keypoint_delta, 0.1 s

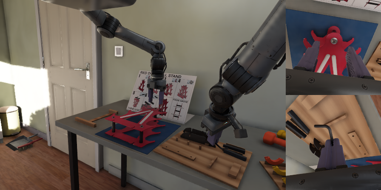R 255 291 580, 10 90 42, -87 29 -41, 4. L 81 270 986, 0 100 0, 82 0 -57, 56. Base. Camera 400, 1 24 97, 100 -4 0

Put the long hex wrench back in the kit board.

R506526490518497498532500495 L500500500
